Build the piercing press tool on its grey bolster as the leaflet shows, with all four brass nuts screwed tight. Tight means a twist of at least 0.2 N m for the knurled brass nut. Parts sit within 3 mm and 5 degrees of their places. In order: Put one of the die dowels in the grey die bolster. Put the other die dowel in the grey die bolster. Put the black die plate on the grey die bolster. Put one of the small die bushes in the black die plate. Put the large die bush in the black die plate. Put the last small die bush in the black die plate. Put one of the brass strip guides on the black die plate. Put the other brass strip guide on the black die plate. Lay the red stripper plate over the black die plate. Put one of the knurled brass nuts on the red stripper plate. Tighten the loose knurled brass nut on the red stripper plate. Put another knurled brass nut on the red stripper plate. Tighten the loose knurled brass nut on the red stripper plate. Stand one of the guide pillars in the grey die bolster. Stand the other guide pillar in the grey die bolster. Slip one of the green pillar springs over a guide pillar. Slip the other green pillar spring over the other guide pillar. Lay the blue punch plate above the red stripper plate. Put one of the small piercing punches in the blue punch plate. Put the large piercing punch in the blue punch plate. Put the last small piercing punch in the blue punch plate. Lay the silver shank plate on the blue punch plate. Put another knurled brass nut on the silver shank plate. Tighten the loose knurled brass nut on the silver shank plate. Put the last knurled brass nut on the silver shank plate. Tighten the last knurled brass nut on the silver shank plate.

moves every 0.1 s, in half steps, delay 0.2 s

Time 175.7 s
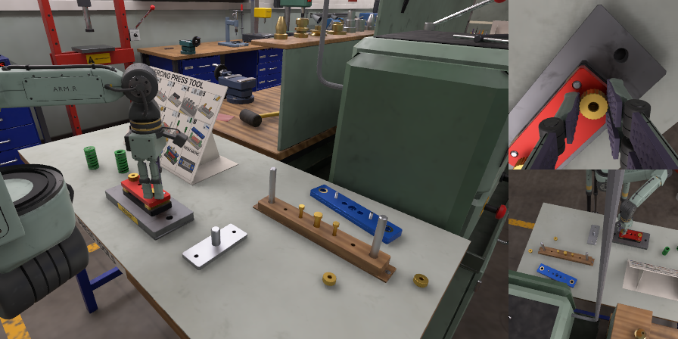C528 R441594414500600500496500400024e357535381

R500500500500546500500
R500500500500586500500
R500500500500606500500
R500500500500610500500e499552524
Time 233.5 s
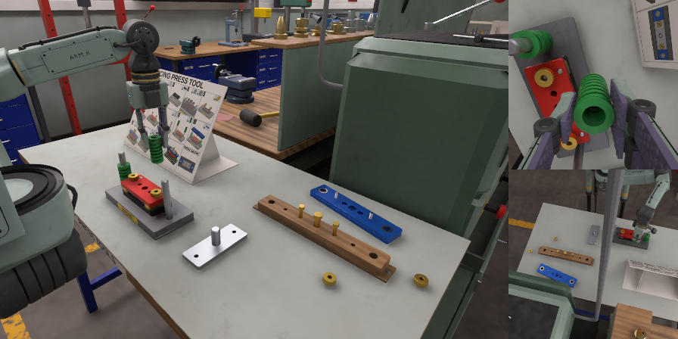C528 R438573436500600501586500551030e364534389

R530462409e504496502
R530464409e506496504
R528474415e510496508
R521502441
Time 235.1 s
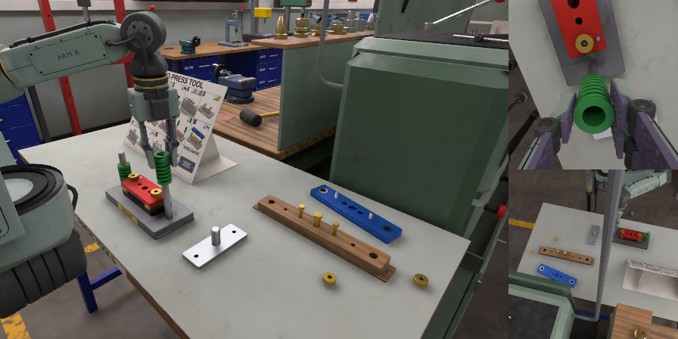C528 R449570406500600501586499551030e364537390

hold
R500516500e496502496
R500534500e494510498
R500542500e492518502
R500540500e492518502
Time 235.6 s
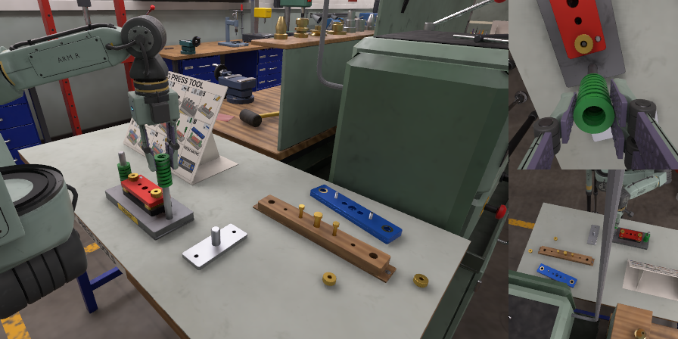C528 R449574406500600501586500551030e364538390

R500542500
R500540500
R500540500
R500540500e494516502
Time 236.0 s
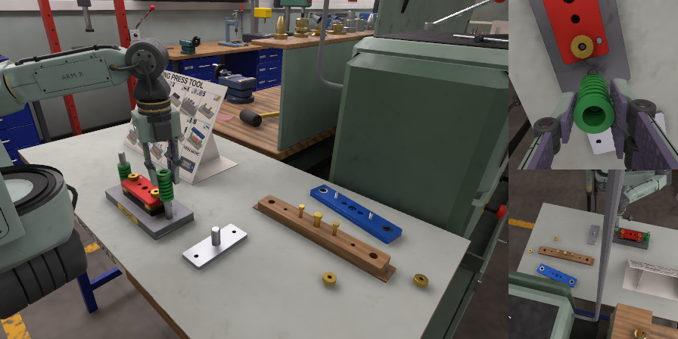C528 R449583406500600501586499551030e362542391

R500540498e494514500
R500538500e494514500
R500530500
R498520500
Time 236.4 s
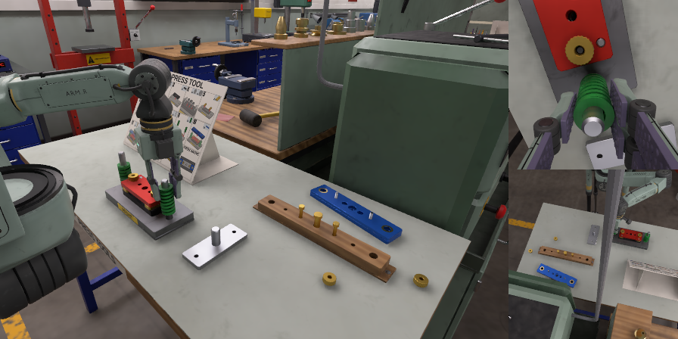C528 R449592406500600501586499551030e361546391

R498508500
R500502500
hold
hold
R500502500500500500510
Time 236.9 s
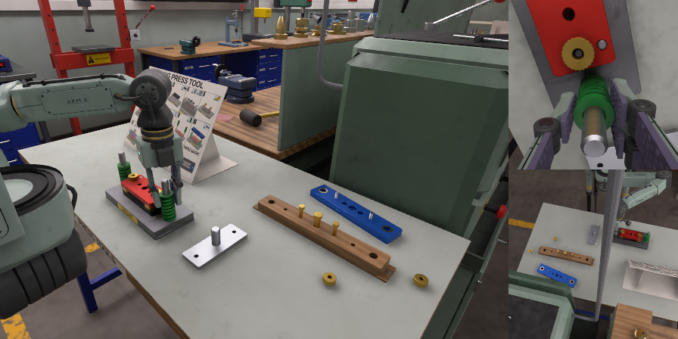C528 R449595406500600501586499551030e361547392

hold
hold
hold
hold
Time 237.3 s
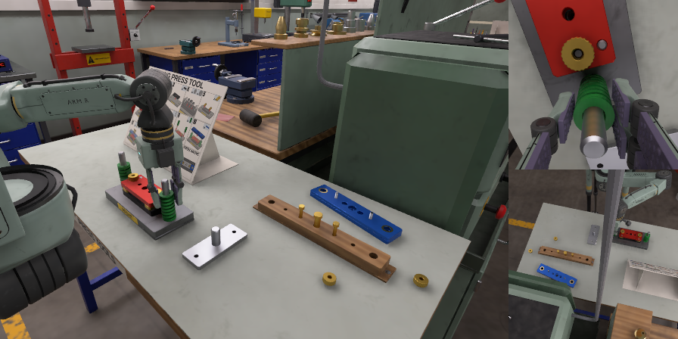C528 R449595406500600501586499551040e361547392

R500500500
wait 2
R500472500500500500535
R500442500
R504416500e514458496
R514412502e524448499
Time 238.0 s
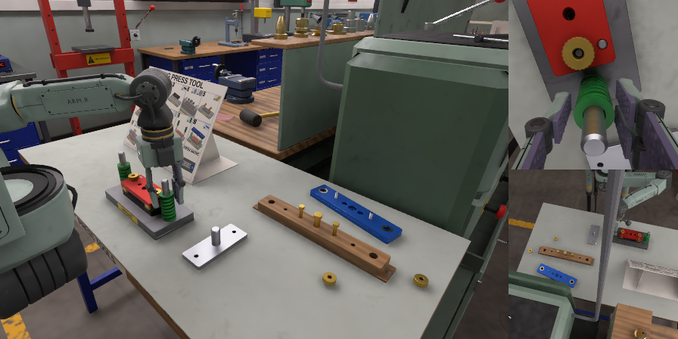C528 R449591406500600501586499551044e361545391

R546438505e549452521
R580472510500498500500e573460542
R598498514e587464548
R602510514500498500500e591476550
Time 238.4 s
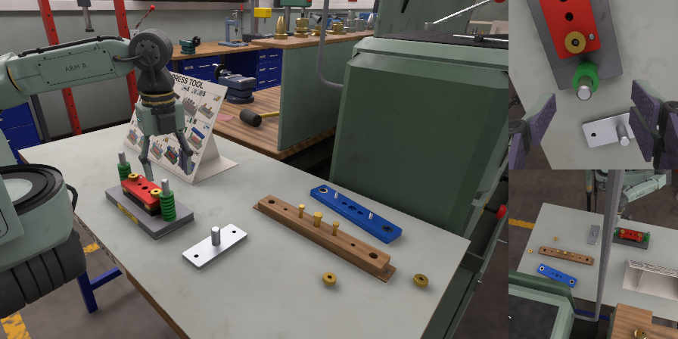C528 R456575406500600501586499551075e371535396

R602514514e597510562
R606514513500498498500e601518560
R604516514e599504542
R602514514502498500500e597496528
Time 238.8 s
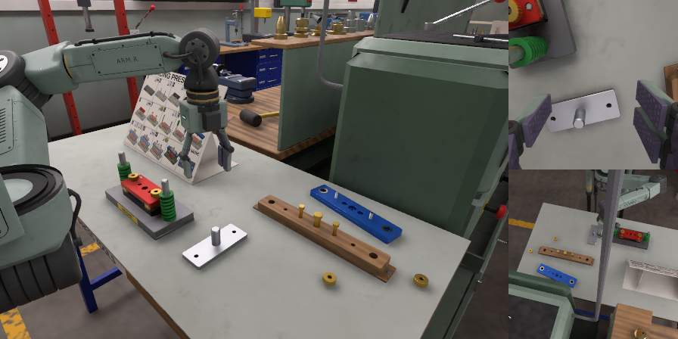C528 R478577410500600500585500553075e393534408

R604514514502498500500e601496522
R606516513500498498500e598502518
R604516514e596506512
R604516514502498498500e598506506
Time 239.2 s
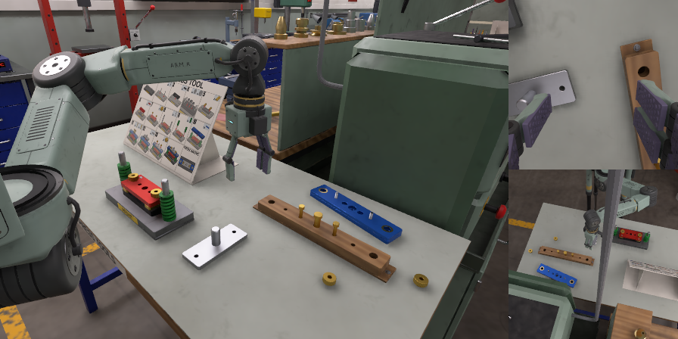C528 R501580412499600500584501554076e415533413

R604516516502496498500e600510502
R604516516e600518498
R602516514e600518490
R604516514502498498500e602518482
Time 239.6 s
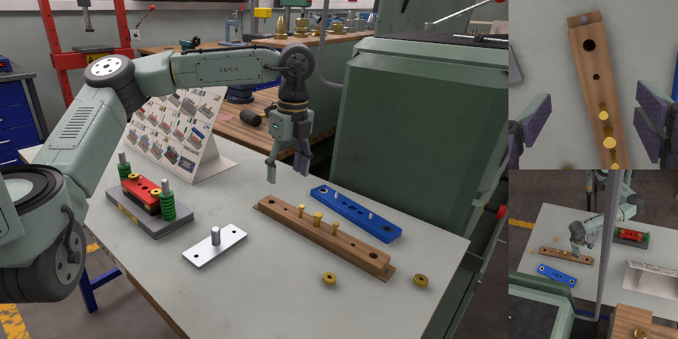C528 R523583416499600500583501556076e437536413

R604516514e603520476
R604518516502498498500e605524467
R600524514e603526460
R590530512502498498500e595532458
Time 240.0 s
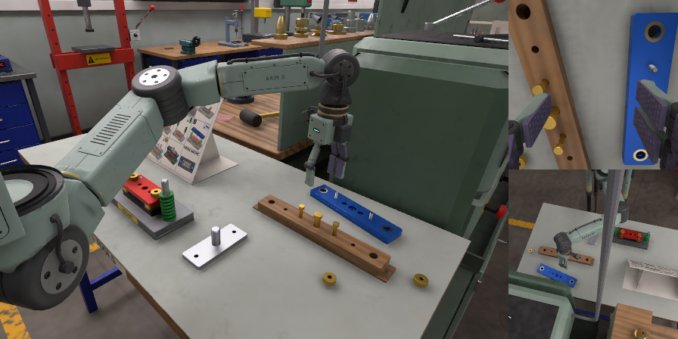C528 R546586418499600500582501557076e461540408

R562540509e563530470
R532546505e528524489
R510530506
hold
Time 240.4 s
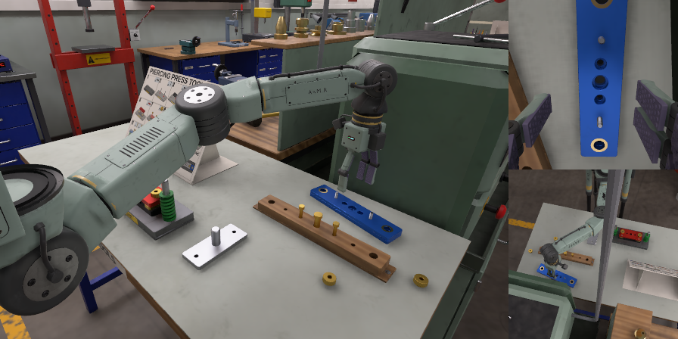C528 R562594420499600500582501558076e476546401

hold
hold
R500522500
R500544500
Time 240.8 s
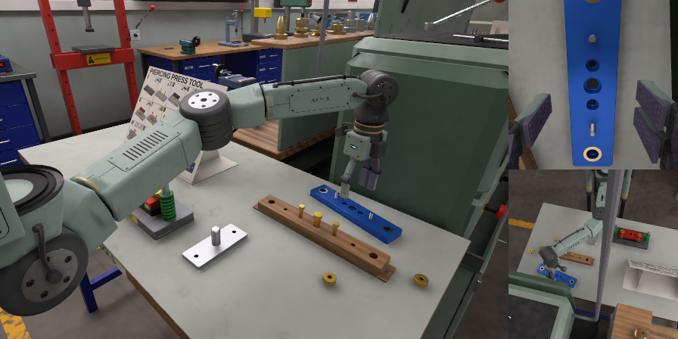C528 R563596421500600500582500558076e475547401

R500554500
R500548500
R500542500
R500536500e496512506
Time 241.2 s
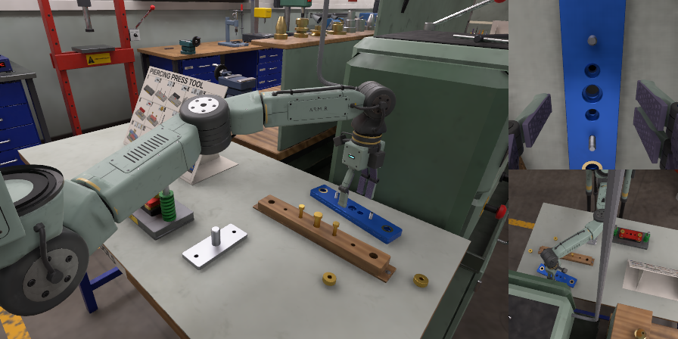C528 R563605421500600500582500558076e474552404

R500522500e498504502
R500506500
hold
hold
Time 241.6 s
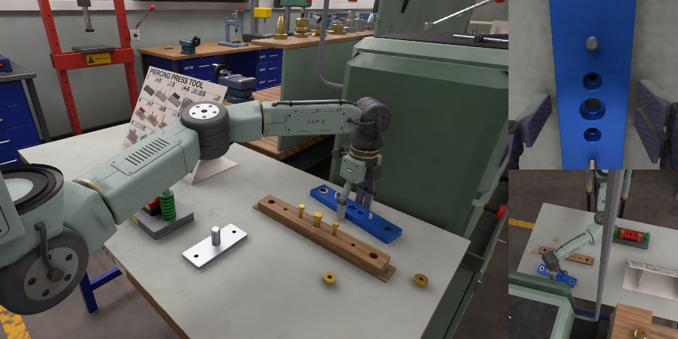C528 R563611421500600500582500558076e474554404

R500498500500500500460
R500500500500500500460
R500500500500500500460
R500500500500500500460
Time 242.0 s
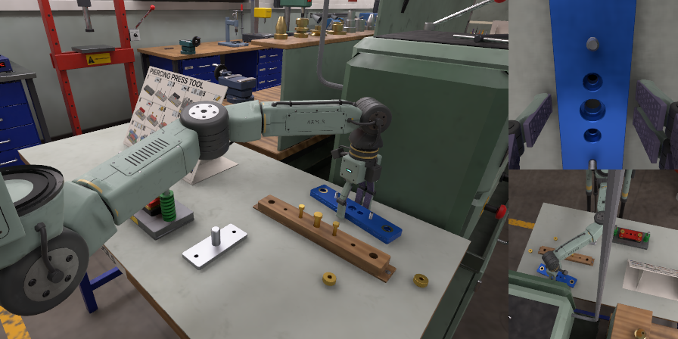C528 R563611421500600500582500558069e474554404

R500500500500500500460
R500500500500500500490
R500496500500500500490
R496470500500500500490
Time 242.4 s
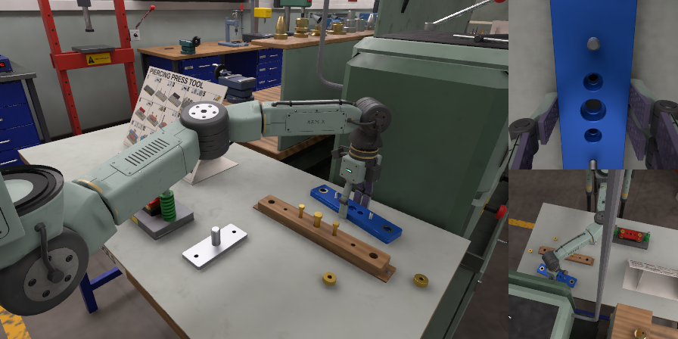C528 R563611421500600500582500558058e474554405

R488444502
R458430507500498498500
R426436510500496500500e425456532
R404450514500496500500e405460538
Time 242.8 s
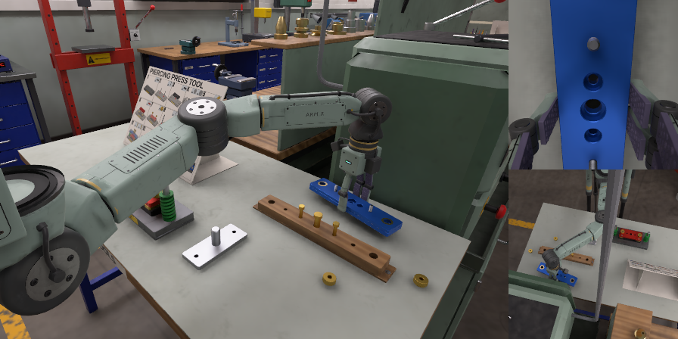C528 R559602421500600501581499558058e470550406

R400462514498496500500e401468532
R396470516498496502500e399472526
R394468515498496502500e398474520
R396468514498496500500e400478514
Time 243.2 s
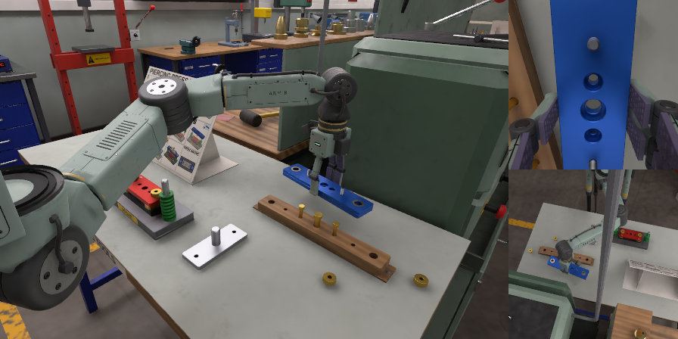C528 R537594425500600501580499561058e448542414

R394468515498494500500e398480506
R396470514e404482500
R396470514500496502500e406482494
R396468514500496502500e408484488
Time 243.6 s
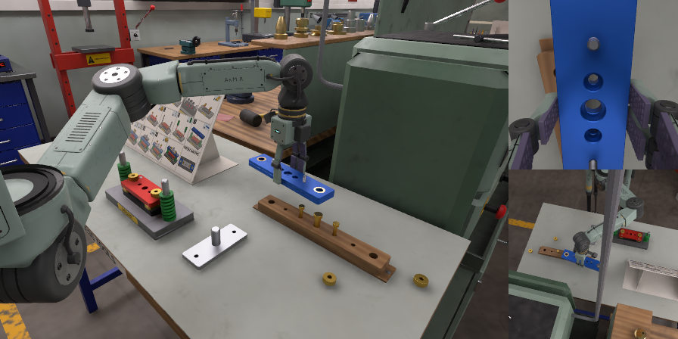C528 R515588428501600500577499563058e425538415

R396470514498496502500e408488484
R396470514498494500500e410490480
R396468514500494500500e409490474
R394468515500496502500e413492468
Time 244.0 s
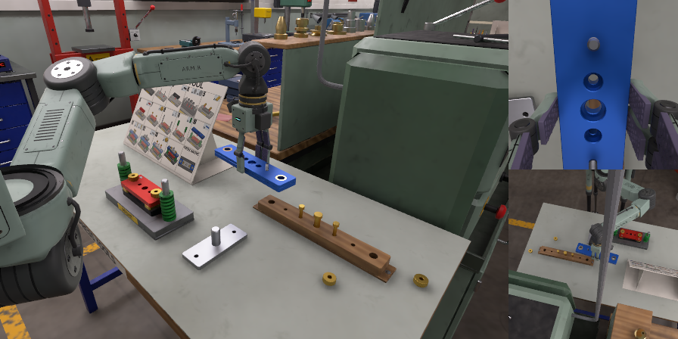C528 R492583431501600500575499566058e405535412

R396470514500496502500e419496466
R396470516500494500500e421498464
R394468517e423500460
R396468514498496500500e429502460
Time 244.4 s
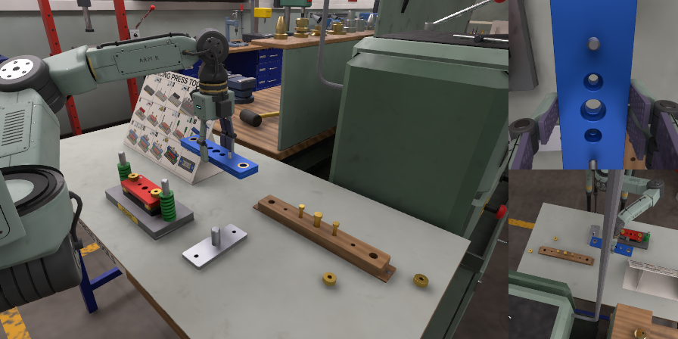C528 R470577434500600501573499569058e386534405

R394470515498494502500e433504458
R398476514e441504457
R404484514500496502500e445508457
R432508510500496500500e457516471
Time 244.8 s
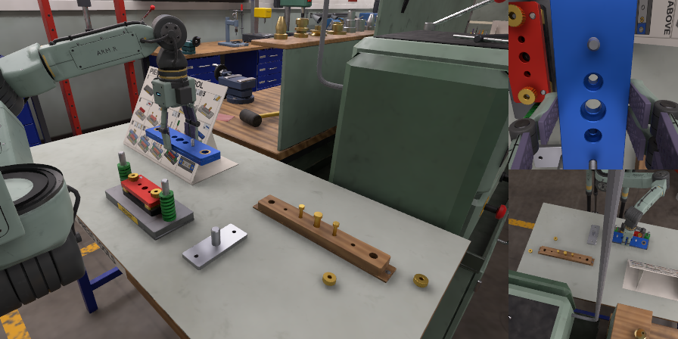C528 R447571437500600500571500571058e371535395

R464528505e474520487
R488522502e488512496
R498506500e498504500
Re502498500
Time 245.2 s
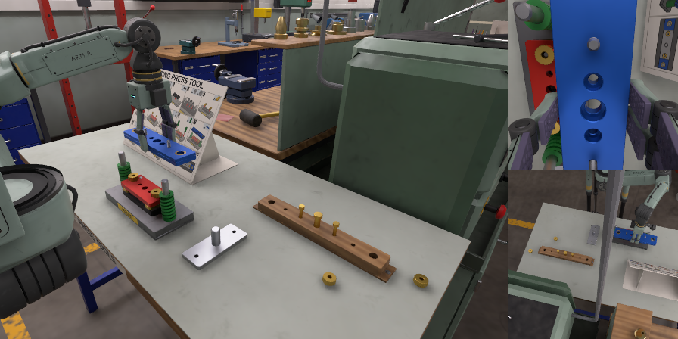C528 R437575439500600500570500572058e364539391

hold
R498496496
R489498476
R479498452
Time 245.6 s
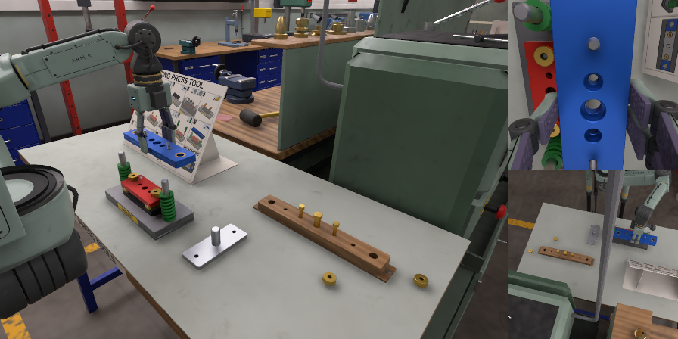C528 R437575439500600500570500572058e364539391

R474500437e463500459
R474502437e463502457
R481508454e473506471
R491516476e486510486
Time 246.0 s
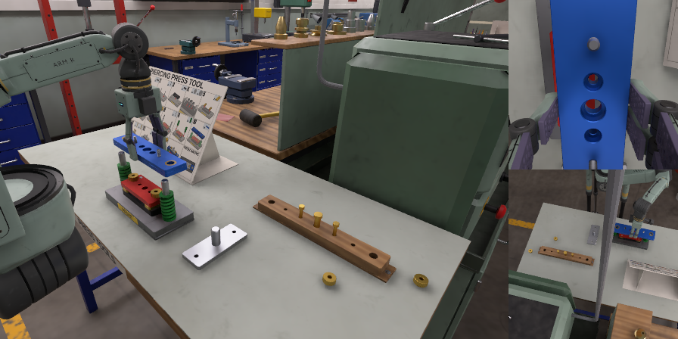C528 R432576426500600501570499572058e356540383

R498516492e494508496
R500510498e498506500
Re498502500
hold
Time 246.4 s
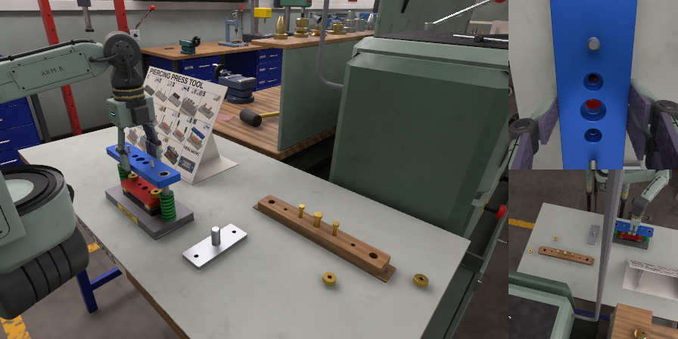C528 R431580423500600500570500572058e354542381

hold
hold
R500516500
R500536500
R500536500e494516500
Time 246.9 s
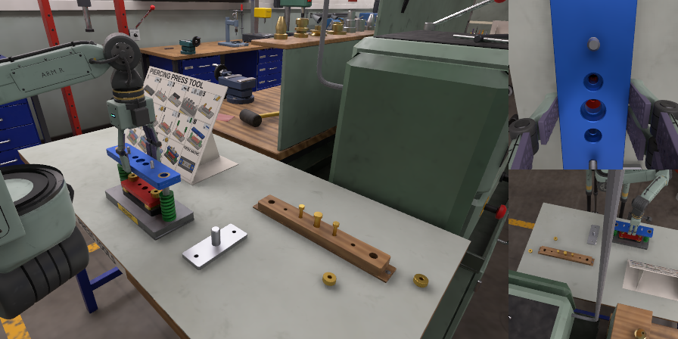C528 R431581423500600500570500572058e354543382

R500522500e496508498
R500508498e498502498
hold
hold
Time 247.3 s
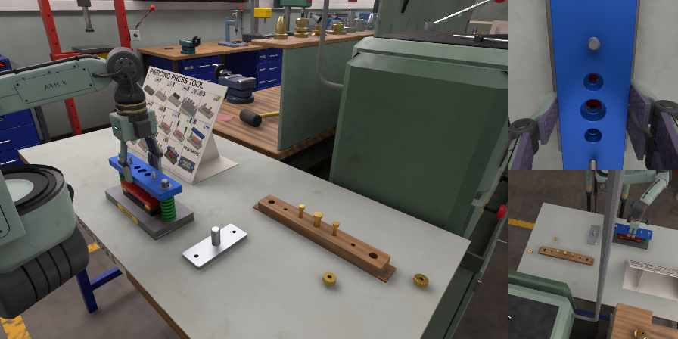C528 R431588423500600500570500572058e353546382

R500504500500500500510
hold
hold
hold
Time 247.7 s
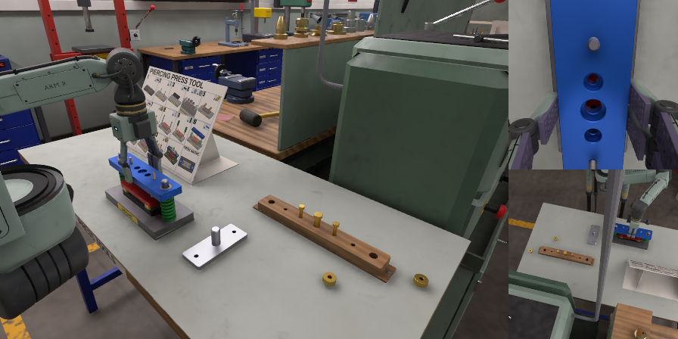C528 R431588423500600500570500572059e353546382

hold
hold
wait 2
R500470500
R504442498
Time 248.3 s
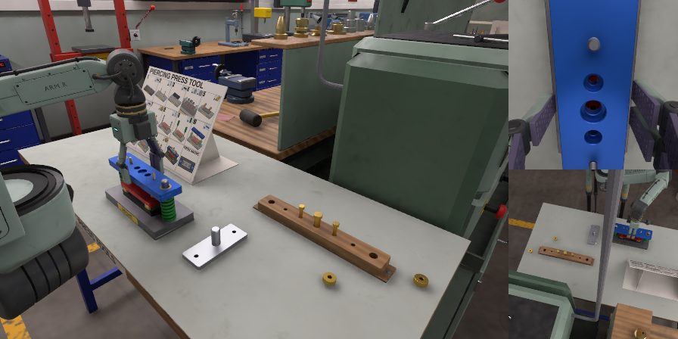C528 R431588423500600500570500572068e353546382

R532436489e526456511
R562448483e543448525
R587472476e557456541
R599498472e563472551
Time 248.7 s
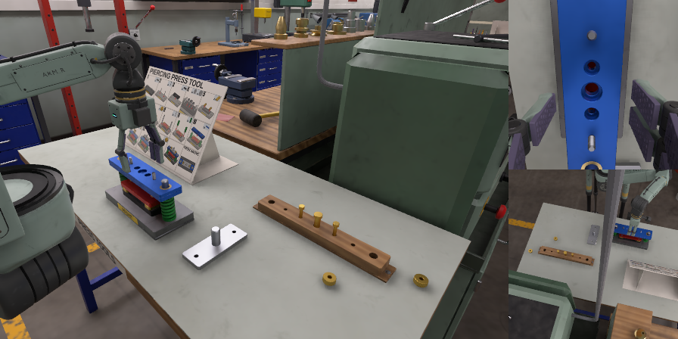C528 R436577422500600500569499572068e358538384

R605508469e572498568
R603508470e576502566
R603508470e581486552
R605508469e589482546
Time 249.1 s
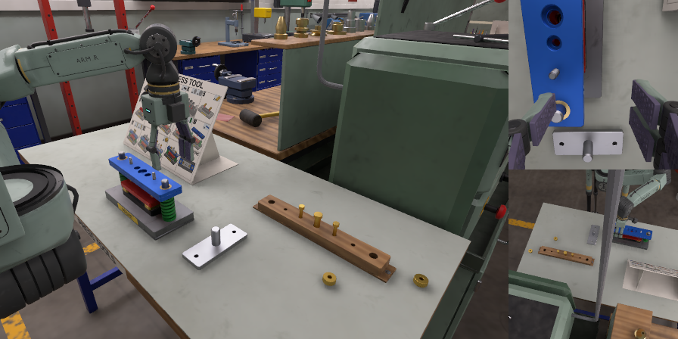C528 R457576416500600500570500572068e374535397

R605506469e595504554
R603508472e595508548
R607508471e601496536
R607506469e607504531
